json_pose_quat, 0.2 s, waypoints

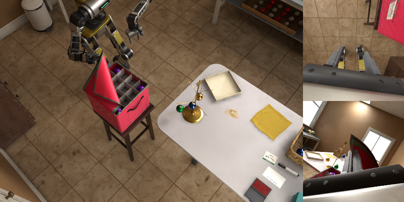R 418 -383 1124, 89 25 37, -7 -74 67, 2. L 434 -65 1006, 0 0 -100, -34 -94 0, 56. Base. Camera 1385 -1103 2569, -31 38 -87, 81 58 -3
{"right": {"position": [0.418, -0.383, 1.124], "rotation": [0.215, 0.481, 0.287, 0.800], "gripper": 0.002}, "left": {"position": [0.434, -0.065, 1.006], "rotation": [0.002, 0.985, -0.171, -0.001], "gripper": 0.056}, "base": [0.000, 0.000, 0.000]}

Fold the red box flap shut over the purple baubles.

{"right": {"position": [0.420, -0.356, 1.095], "rotation": [0.250, 0.465, 0.360, 0.769], "gripper": 0.000}}
